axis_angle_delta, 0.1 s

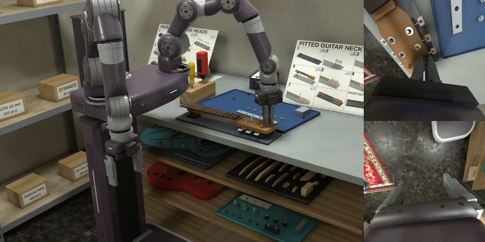R 301 -338 86, 0 0 -100, 0 100 0, 94. L 424 305 67, 0 0 -100, 59 81 0, 12. Base. Camera 1237 -1153 767, -60 70 -39, 77 64 -5

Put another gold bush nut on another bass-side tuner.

right position: 0.0 0.0 0.0
left position: 0.0 0.0 0.0; rotation: 0.00 0.00 -1.00 28.5; gripper: 0.7
base: 0.0 0.0 0.0
